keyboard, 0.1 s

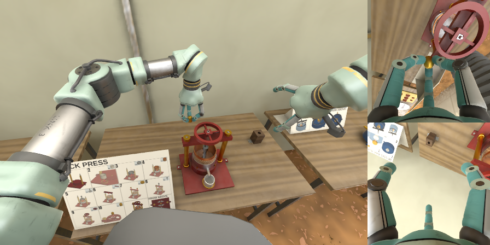R 351 301 373, 19 75 63, -98 11 17, 140, tips 0 -78 147, 68 39 147, -68 39 147. L 27 413 456, 0 100 0, 92 0 -39, 17, tips 0 16 146, 14 -8 145, -15 -8 146. Base. Head 6 44. Camera 739, 0 70 72, 100 0 0

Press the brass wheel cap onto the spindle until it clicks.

R> x1 L> d17 r1 s8 q3 x15
